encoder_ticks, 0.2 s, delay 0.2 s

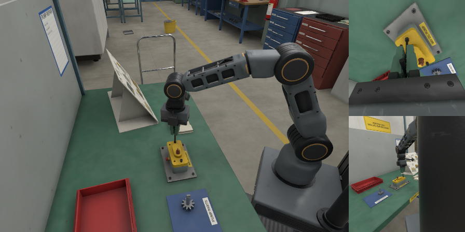R joints -18 21 91 0 67 96, 511 148 123, 1 0 -100, -98 -21 -1, 4. Torso joints 381. Base. Camera 241 696 633, 36 -72 -59, -90 -44 -1
1840,2289,3081,2044,2815,3144,4,381,0,0,2048

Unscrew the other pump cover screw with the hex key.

1838,2294,3077,2043,2816,2517,0,381,0,0,2048
